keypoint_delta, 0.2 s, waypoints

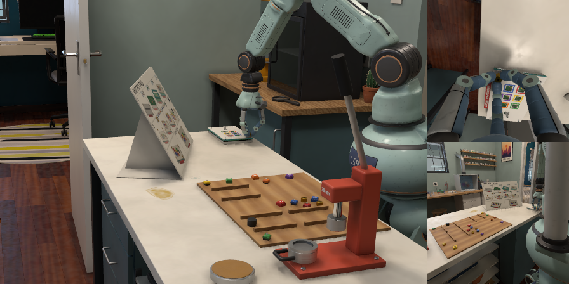R 139 552 2172, 1 100 0, -100 1 3, 10, tips 0 -13 146, 13 6 146, -11 4 146. Base. Camera 590, 1 26 96, 100 -2 0

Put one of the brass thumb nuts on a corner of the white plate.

R500500500487500490513500510t500509496i489494494m510497496 B500500500
